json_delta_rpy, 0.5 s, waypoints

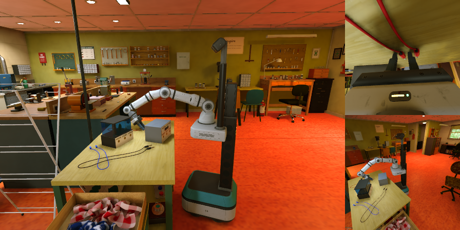R 581 253 16, -67 -6 -74, 8 -100 1, 29. Base. Camera -207 1676 569, 33 -91 -26, -94 -34 -1

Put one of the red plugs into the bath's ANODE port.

{"arm": {"position": {"x": 0.2, "y": 0.0, "z": -1.3}, "rotation": {"roll": -0.1, "pitch": -0.1, "yaw": 0.0}, "grip": 0.00}, "base": {"forward": -0.1, "left": -0.1, "turn_left": 0.0}}
